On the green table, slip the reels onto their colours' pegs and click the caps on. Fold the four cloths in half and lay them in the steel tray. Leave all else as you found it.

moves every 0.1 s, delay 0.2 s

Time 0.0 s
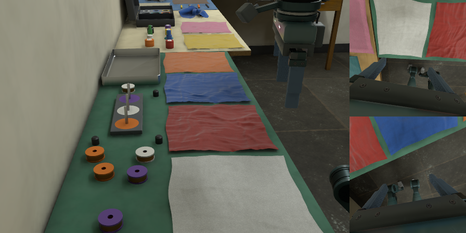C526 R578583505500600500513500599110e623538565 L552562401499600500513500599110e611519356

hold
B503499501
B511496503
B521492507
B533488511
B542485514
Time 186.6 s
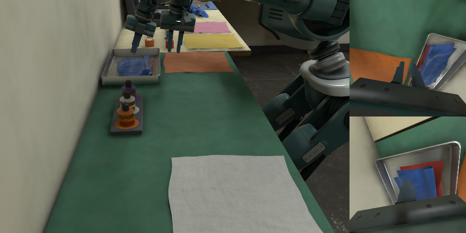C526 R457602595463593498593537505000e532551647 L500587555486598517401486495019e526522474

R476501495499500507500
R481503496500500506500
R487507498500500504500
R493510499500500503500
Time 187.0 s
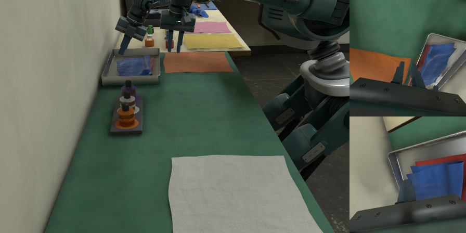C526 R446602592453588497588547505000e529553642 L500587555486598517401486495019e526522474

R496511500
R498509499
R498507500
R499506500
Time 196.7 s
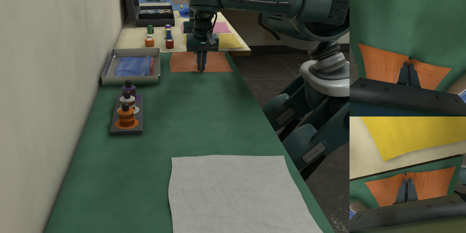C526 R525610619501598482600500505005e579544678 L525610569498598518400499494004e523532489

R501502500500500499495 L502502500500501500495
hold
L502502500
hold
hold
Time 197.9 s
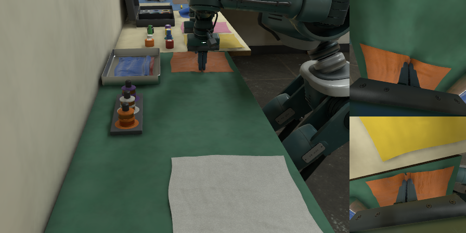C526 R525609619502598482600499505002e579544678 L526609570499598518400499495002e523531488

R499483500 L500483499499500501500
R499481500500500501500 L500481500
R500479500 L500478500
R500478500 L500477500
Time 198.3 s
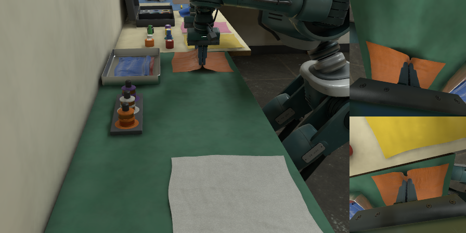C526 R525603619501598482600500505002e581543679 L526602569498599517400499495002e524528488

R500477500500499501500 L500477500500500501500
R499477500 L500478500
R499477500500500501500 L500477500500500501500
R498477500500500502500 L499477500500500501500
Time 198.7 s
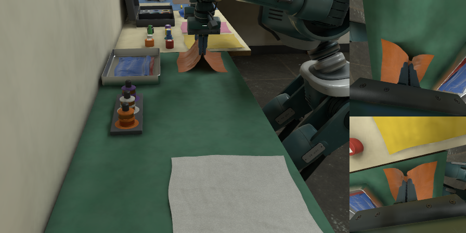C526 R525594619499598482600502506002e581541679 L526593569497599517400498495002e525523487

R496478499500500502500 L497478500500500502500
R495480499500500503500 L496479499500500503500
R493481499500500503500 L494480499500500504500
R493482499500500504500 L493482499500500504500
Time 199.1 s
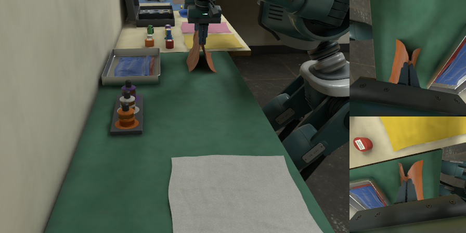C526 R523583619496598482600505506002e580541679 L525582569494598517400495495002e526518486

R493484498500500504500 L492483499500500504500
R493486498500500504500 L492485498500500504500
R493487499500500504500 L493487498500500504500e504489499
R494489499500500504500 L494489499499500504500e504489500
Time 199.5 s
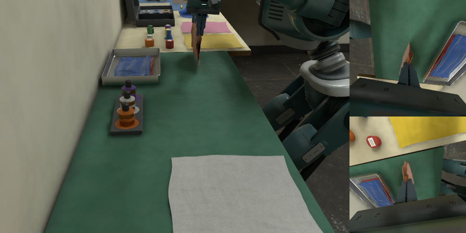C526 R521577618491598482599510506002e578540678 L522576569489598517401490495002e527513485

R495490499500500503500 L495490499499500503500e503492500
R495492499500500502500 L495492500500500502500e502495499
R496493500499500502500 L495493500500500502500
R497495500 L497495500500500502500
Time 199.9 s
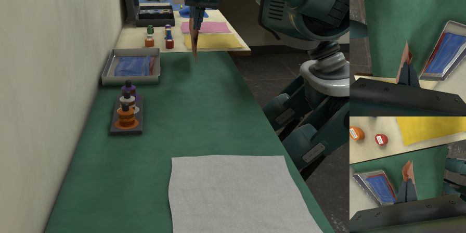C526 R518572618487597482599515506002e577540678 L520571568484597516401485495002e529510485

R498496500500500501500 L499496500
L499498499
hold
R500500500 L500500500
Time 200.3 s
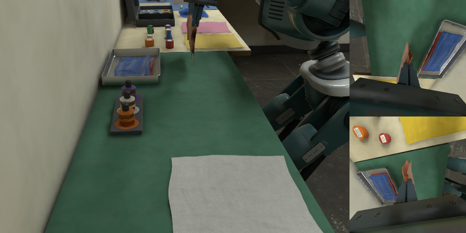C526 R517570618485597481599516506002e577540678 L519569568482597516402483495002e529509484

hold
hold
L500500500
hold
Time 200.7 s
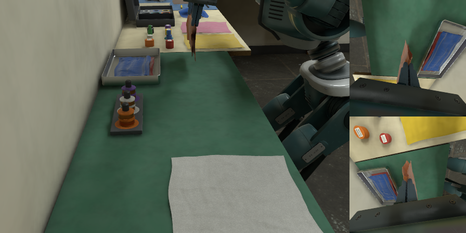C526 R517570618485597481599516506002e576540678 L518569568482597516402483495002e529509484

hold
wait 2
R498500499500500501500 L499500499500500501500
R496499499 L497500499
R494499498500500501500 L493499498
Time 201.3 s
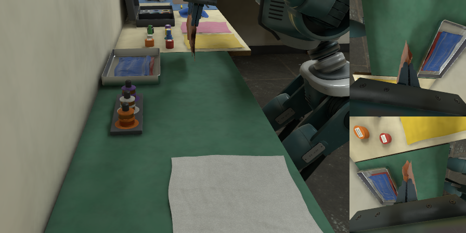C526 R517570618485597481598516506002e576540678 L518569568482597516402483495002e529509484

R491499497e493497498 L489499497500500501500e500501498
R487499496500500502500 L486499495500500502500
R483497495500500503500 L483498494500500503500
R479498493500500503500 L480497493500500503500
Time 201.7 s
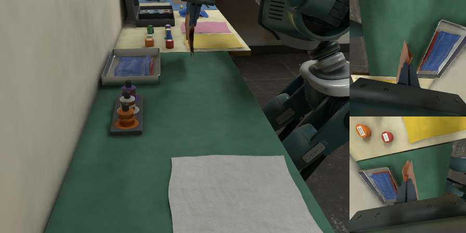C526 R514570616484597481598518506002e573539677 L515569567481597516402481495002e529509483

R476498492500501504500 L477498493500500503500
R473497491500501504500 L473497491500500504500
R470496491500500504500 L470497490500499505500
R468496490499500505500 L467496489500499505500
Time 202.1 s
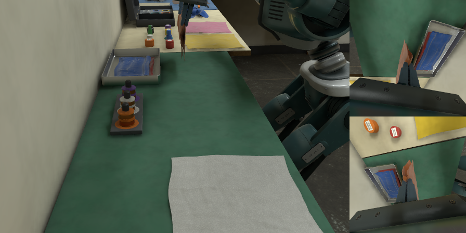C526 R505569613479596482597522505002e565539674 L506567564477596516403477495002e529510481

R466496489499500505500 L466497489500500505500
R466496489500500505500 L466496489500500505500
R466496489500500505500 L466496488499500505500
R465496489500500506500 L465496488499500505500
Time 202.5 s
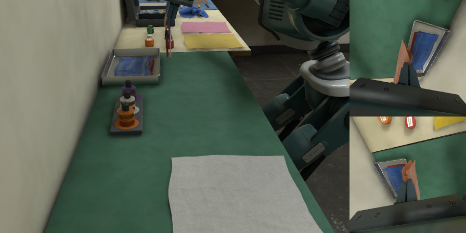C526 R491567609473594480596528505002e555540669 L493566560470594516405471495002e529512478

R465496489500500506500 L466497489500500505500
R465496489500500506500 L465496489500500505500
R466496489500500505500 L466496489500500505500
R468497490500500505500 L468497490500500505500
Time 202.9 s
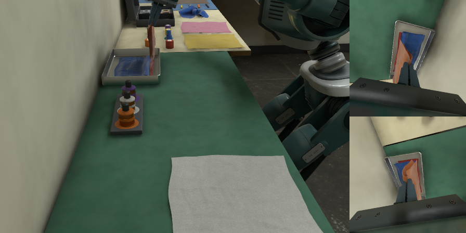C526 R477566604466592480593535505002e546540663 L478564555464592515407464495002e528514477

R469498490500500505500 L469499490500500505500
R471500492500500504500 L470501492500500504500
R473503493500500504500 L472503493500500504500
R474505495 L475505494499500503500
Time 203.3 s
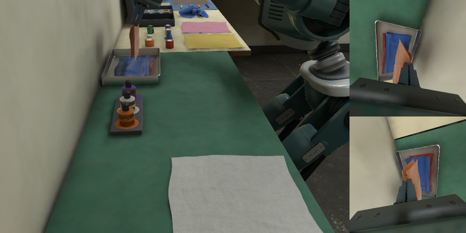C526 R463565600461590480591541505002e538540656 L465563550458589515409458495002e527516478

R477506496500500503500 L478506495500500503500
R480506497499500503500 L480507497500500503500
R483508497 L483508497
R487509498500501502500 L487509498500500502500
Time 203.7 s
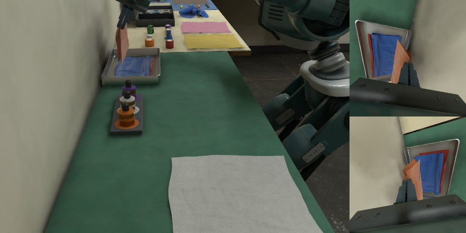C526 R453567597457588480589545505002e534541651 L455565548454588515411454495002e526520481

R490510499 L490510498
R494510500500500501500 L494510499500500501500
R495510500500500501500e500501500 L495509500
R496509500 L496508500500500501500
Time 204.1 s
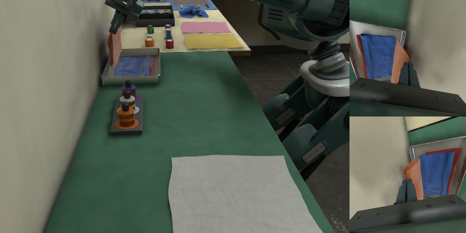C526 R448570596455587480588547505002e532543649 L449569547452587515412453495002e525523482

R497506500500500501500 L497507500
R499504500 L498505500
R499503500 L499503500
hold
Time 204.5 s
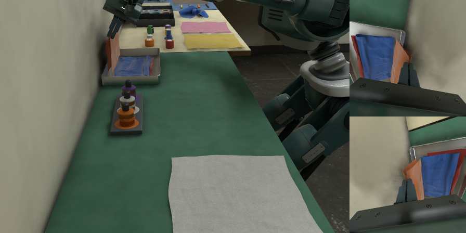C526 R446574596454586480588548505002e532543649 L448573547452586515413452495002e524524483

hold
hold
hold
hold
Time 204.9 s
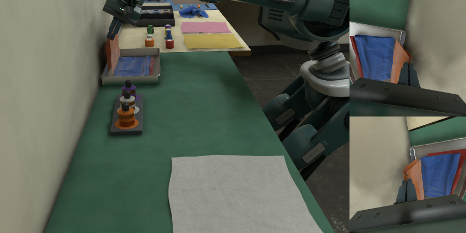C526 R446574596454586480588548505002e532544649 L448573547452586515413452496002e524525483

R502501500 L502501500
R503502500 L503503500
R505505501 L505504500e501495497
R505506501500500501500 L506506500499500501500e500496498
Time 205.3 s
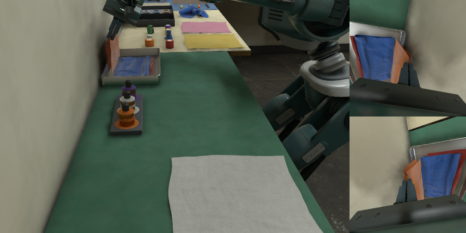C526 R447575596454586480588548505002e533544649 L448573547452586515413452495002e524525482

R506508501 L506507500
R507508500500500501500 L507509500500500501500
R509508500500500502500 L509508500500500502500
R511508501500500503500 L511508500500500503500
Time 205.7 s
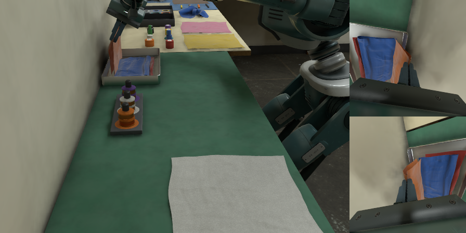C526 R449577597453586480587549505002e535545652 L451576547451586515413451496002e525524480

R514510501 L514509501
R516511501500500502500 L516511501500500502500
R516511501 L516511500
R517512501 L517511501
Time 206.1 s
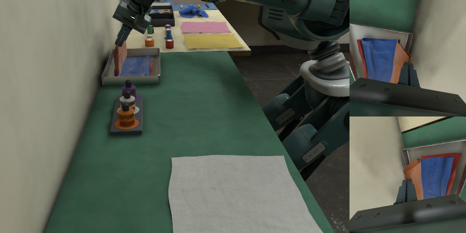C526 R455582597450584480585552505002e539547656 L456580547448584515415448496002e525523477

R516512501 L516512501
R516513501 L515513501
R515513501 L515513501
R514514501 L515513500
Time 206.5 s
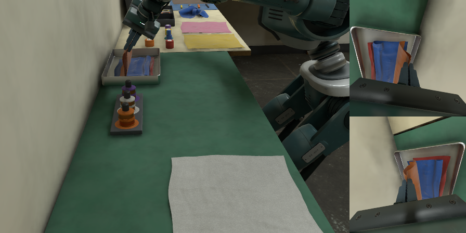C526 R462587597449584479585552505002e544549660 L463585548447584515415447496002e525524474

R513514501500500499500 L514514500500500499500
R513514500500500498500 L513514500500499498500
R513514501500500498500 L513514501500500497500
R512514501500500498500 L512514500500500498500
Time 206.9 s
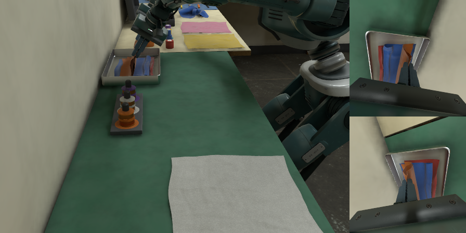C526 R467592598450584479585552505002e547551663 L468590548448584515415448496002e525525473

R511514500500500497500 L511514500500500498500
R511514500501500497500 L511514500500500497500
R510513501501500497500 L511514501500500497500
R510512501500500497500 L510512501500500497500
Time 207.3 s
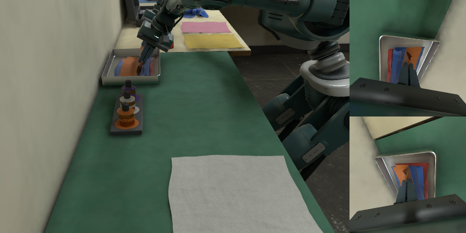C526 R472598598453586479587549505002e549552664 L473596548451586515413451495002e525528473

R508511500500500496500 L508510500500500496500
R506509500500500496500 L506508500500500496500
R505506500500500497500 L504506500500500497500
R504504500500500498500 L504504500500500498500
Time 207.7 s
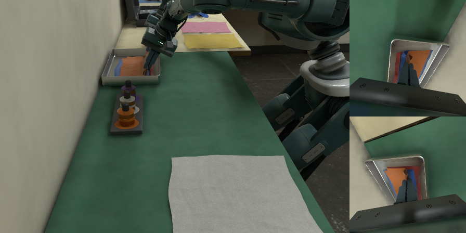C526 R476603598458589480590544505002e550553664 L477601549456588515410456495002e525530473

Le500498501
hold
hold
hold
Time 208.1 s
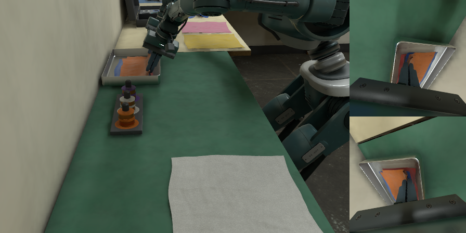C526 R477604598460589480591542505002e550553664 L478603549457589515410457495002e525530473

R498499500 L497499500
R496498500500500500510 L495498500500500500510
R495497500500500500508 L495498500500500500508
R496498500500500500510 L497498500500500500512
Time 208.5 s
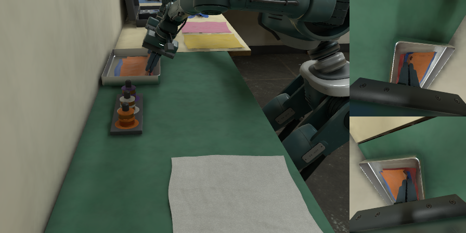C526 R476604598460589480591542505008e550553664 L477602549457589515410458495006e525530473

R497499500 L498499500
L499499500
hold
hold
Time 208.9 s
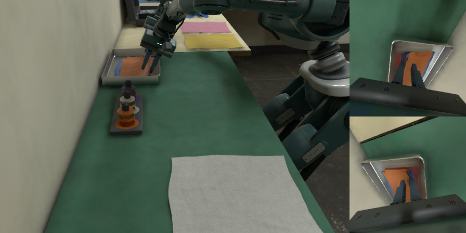C526 R475603598460589480591542505018e549553664 L476602549457589515410458495018e525530473

hold
R500499500
R501497500 L500498500
R502494500 L501494500
R503491500 L503490500
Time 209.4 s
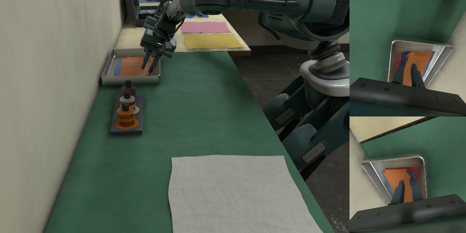C526 R475603598460589480591542505018e549553664 L476601549457589515410458495018e525530473

R503488501 L504488500
R504485501 L504486500
R505484500 L504484500
R505483499 L505483500
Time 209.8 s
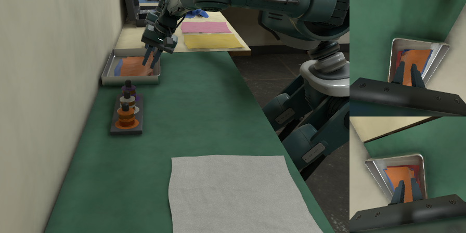C526 R477597598460589480591542505018e550552664 L478596549457589515410457495018e525527472

R504484500 L505484501
R503490500 L503490500
L501496500
hold
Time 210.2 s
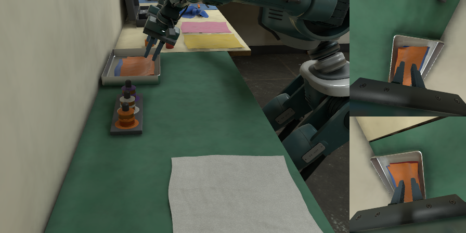C526 R478592598460589480591542505018e550550665 L480590549457589515410457495018e526524471

hold
R502499499500500499500 L502499499500500499500
R505499497 L504499497500500498500
R509497494500500498500 L509498495500500497500
R513497493500500496503 L513497492500500497503
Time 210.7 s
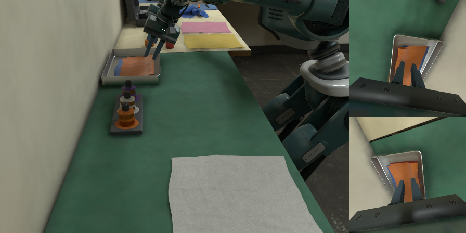C526 R479591598461590480591541505018e550549665 L480590548458590515409458495018e526523471

R519495489501500494500 L519495489500500495500
R524494486501500493503 L523494486500500494500
R528493482500500493500 L528493483500500492500e509491479
R530494479500500492500e492494495 L530494479500500492504
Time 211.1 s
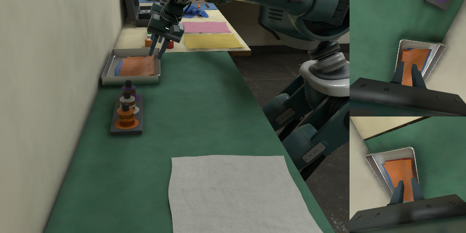C526 R485590594466592481593535505023e548549664 L487588545463592515407464495021e528522465

R530496473500500492500 L530495473501500492500
R528497468501500492504 L529497468501500492500
R524501463501500493500 L525500464500500493500
R521503460500500494500 L521503460500500493503
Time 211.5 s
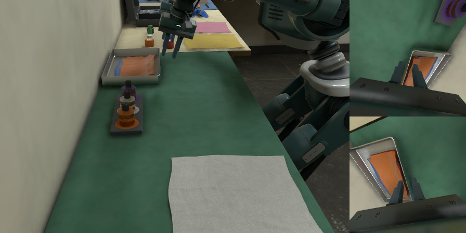C526 R497588585476595481597525505027e543547660 L499586535473595516404474495025e534520453

R519505458500500494500 L519505458500500494500
R518505457500500495503 L518505457500500495500
R518505457500500495500 L518505457500500495500e530506465
R517505458500500496500 L517506457500500495504e532506467
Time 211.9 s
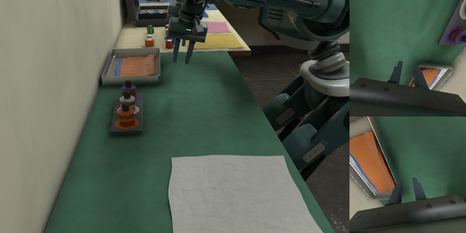C526 R506589568485597482599516505030e532549648 L508587519482597517402483495028e544523437

R517505458500500495500 L517506458500500495500
R517505457500500495503 L517505458499500495500
R517506458500500496500 L517506458499500495500
R515507460500500496500 L516507459500500496500
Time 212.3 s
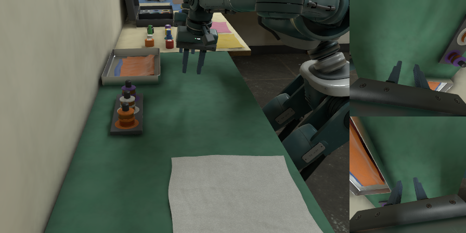C526 R514591550491598482599510505033e523550632 L515589501488598517401489495032e558526424

R512508462499500496500 L513508462500500496500
R511508464499499497500 L510508465500500497503
R509509468500500498500 L508509468500500497500
R507509471500500498500 L508509471500500498500
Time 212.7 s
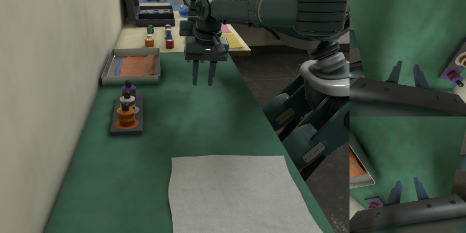C526 R520594534497598482600504505033e519553616 L522592484494598517400495495033e573532416

R505508474 L506508474499500498500
R505507477500500499500 L505507477499500498500
R504506481500500499500 L504507481500500498500
R504506484 L504506483
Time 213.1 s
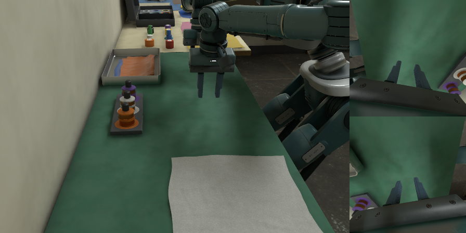C526 R523597522499598483600502505033e518554605 L525596472497598517400498495035e582535412

R503505487499500499500 L503504486
R502503489 L502503489
R501502492500500499500 L501503493500500499500
L501502496
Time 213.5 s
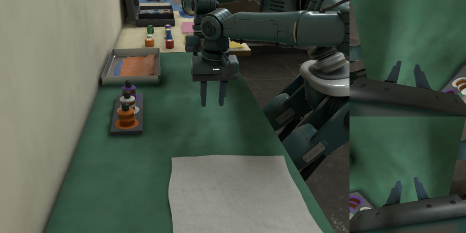C526 R525600515501598482600500505033e519555599 L526598466498598517400499495035e587537411

R500501498
hold
hold
hold
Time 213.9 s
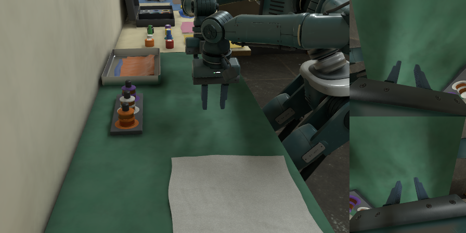C526 R525600514502598483600499505033e519555598 L527599464499598517400500495035e588537411

B500501500
B500503500
B500507500
B500510500
B500514500
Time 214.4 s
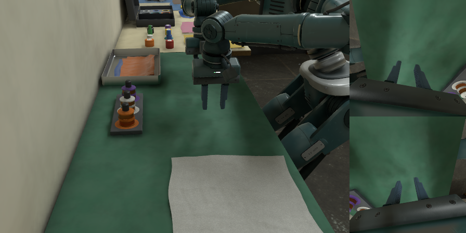C526 R525600513502598482600499505033e519555597 L527599464499598517400500495035e588537410

B500517500
B500520500
B500523500
B500526500
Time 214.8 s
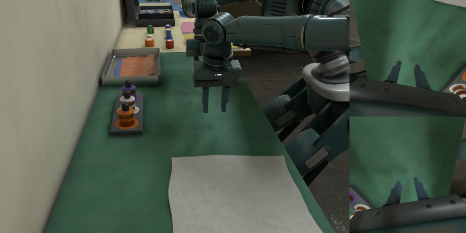C526 R525600507502598482600499505033e519555590 L527599458499598517400500495035e588537403

B500529500
B500531500
B500533500
B500535500
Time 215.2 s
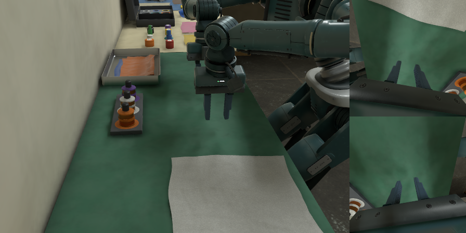C526 R526600496502598482600499505033e520555578 L527599446499598517400500495035e589537392

B500537500
B500538500
B500540500
B500540500
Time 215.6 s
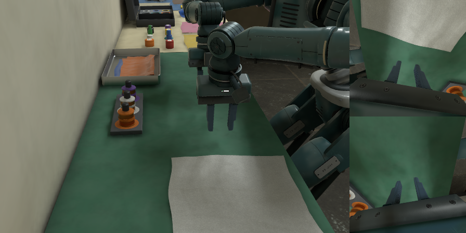C526 R526600481502598483600499505033e520555563 L528599431499598517400500495035e589537376

B500541500
B500541500
B500540500
B500540500
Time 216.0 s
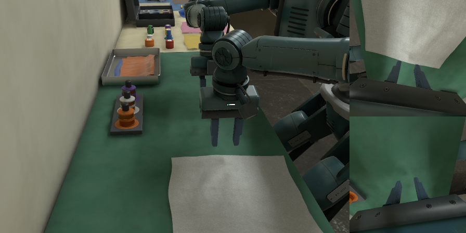C526 R527600464502598483600499505033e521555546 L529599415499598517400500495035e590537359

B500539500
B500538500
B500537500
B500535500
